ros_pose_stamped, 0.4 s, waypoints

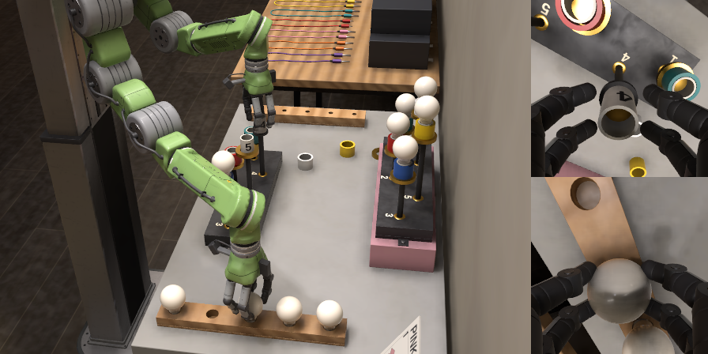R 446 -494 69, 0 1 -100, 33 94 0, 36, tips 18 -26 146, 18 26 146, -18 26 146, -18 -27 146. L 364 44 209, 0 0 -100, -50 87 0, 39, tips 19 27 147, 18 -28 147, -18 -28 147, -18 28 147. Base. Camera 728 -1550 1121, -18 81 -56, 98 19 -4
right_pose: {position: {x: 0.4461, y: -0.4944, z: 0.0691}, orientation: {x: -0.169, y: -0.986, z: -0.002, w: 0.001}}
right_gripper: {position: 0.0360}
right_thumb: {thumb_x: 0.0184, thumb_y: -0.0261, thumb_z: 0.1464}
right_index: {index_x: 0.0184, index_y: 0.0259, index_z: 0.1465}
right_middle: {middle_x: -0.0184, middle_y: 0.0263, middle_z: 0.1463}
right_ring: {ring_x: -0.0184, ring_y: -0.0267, ring_z: 0.1463}
left_pose: {position: {x: 0.3641, y: 0.0444, z: 0.2094}, orientation: {x: 0.259, y: -0.966, z: 0.001, w: 0.003}}
left_gripper: {position: 0.0391}
left_thumb: {thumb_x: 0.0185, thumb_y: 0.0272, thumb_z: 0.1468}
left_index: {index_x: 0.0184, index_y: -0.0278, index_z: 0.1466}
left_middle: {middle_x: -0.0184, middle_y: -0.0282, middle_z: 0.1467}
left_ring: {ring_x: -0.0184, ring_y: 0.0276, ring_z: 0.1466}
base: {forward: 0.0000, left: 0.0000, turn_left: 0.000}

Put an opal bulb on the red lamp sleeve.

right_pose: {position: {x: 0.4463, y: -0.4944, z: 0.0692}, orientation: {x: -0.169, y: -0.986, z: -0.002, w: 0.001}}
right_gripper: {position: 0.0214}
right_thumb: {thumb_x: 0.0182, thumb_y: -0.0174, thumb_z: 0.1441}
right_index: {index_x: 0.0184, index_y: 0.0132, index_z: 0.1433}
right_middle: {middle_x: -0.0184, middle_y: 0.0137, middle_z: 0.1432}
right_ring: {ring_x: -0.0184, ring_y: -0.0147, ring_z: 0.1433}
left_pose: {position: {x: 0.3757, y: 0.0524, z: 0.2494}, orientation: {x: 0.259, y: -0.966, z: 0.001, w: 0.000}}
left_gripper: {position: 0.0386}
left_thumb: {thumb_x: 0.0196, thumb_y: 0.0269, thumb_z: 0.1466}
left_index: {index_x: 0.0184, index_y: -0.0269, index_z: 0.1464}
left_middle: {middle_x: -0.0184, middle_y: -0.0274, middle_z: 0.1470}
left_ring: {ring_x: -0.0184, ring_y: 0.0275, ring_z: 0.1464}
base: {forward: 0.0008, left: -0.0003, turn_left: 0.000}
